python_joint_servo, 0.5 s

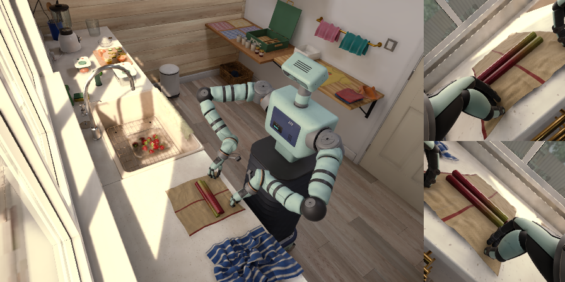R joints 80 48 -107 125 45 -80 145, 391 -95 924, 0 14 -99, 100 0 0, 7, tips 13 30 104, 18 47 106, 4 51 105. L joints 66 50 -91 125 47 -85 133, 394 95 923, 0 -14 -99, -100 1 0, 10, tips 13 -29 105, 17 -51 105, 3 -51 105. Torso joints 338. Base. Camera 966 700 2063, -41 -62 -67, -86 51 6
right.servo_j([1.396, 0.837, -1.865, 2.188, 0.791, -1.395, 2.528])
right.gripper.move(0.007)
right.move_thumb(0.013, 0.030, 0.104)
right.move_index(0.018, 0.047, 0.106)
right.move_middle(0.004, 0.051, 0.105)
left.servo_j([1.153, 0.874, -1.594, 2.180, 0.819, -1.490, 2.319])
left.gripper.move(0.010)
left.move_thumb(0.013, -0.029, 0.105)
left.move_index(0.017, -0.051, 0.105)
left.move_middle(0.003, -0.051, 0.105)
torso.move(0.338)
base.move(0.000, 0.000, 0.000)

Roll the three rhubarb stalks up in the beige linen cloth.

right.servo_j([1.394, 0.836, -1.865, 2.186, 0.790, -1.392, 2.527])
right.gripper.move(0.000)
right.move_thumb(0.013, 0.039, 0.105)
right.move_index(0.018, 0.038, 0.104)
right.move_middle(0.004, 0.041, 0.105)
left.servo_j([1.152, 0.873, -1.595, 2.179, 0.819, -1.488, 2.318])
left.gripper.move(0.000)
left.move_thumb(0.013, -0.038, 0.105)
left.move_index(0.017, -0.041, 0.105)
left.move_middle(0.003, -0.043, 0.105)
